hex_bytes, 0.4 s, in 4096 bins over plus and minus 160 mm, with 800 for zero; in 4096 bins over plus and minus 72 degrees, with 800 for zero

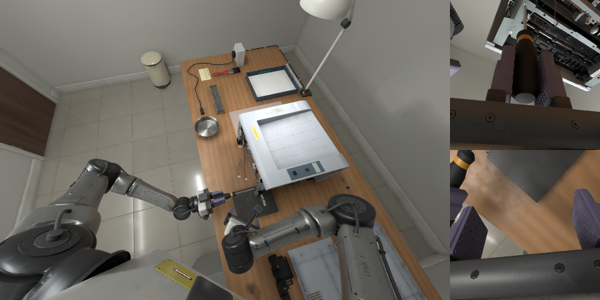R 67 632 -10, 20 88 43, 90 0 -43, 94. L -15 692 79, 97 0 26, -24 39 89, 24. Base. Head 24 66. Camera 826, 0 91 41, 100 0 0

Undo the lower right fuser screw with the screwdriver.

80080080080080080000C80D7EB7A47FD7FCB0CFF38037FC7FF800800
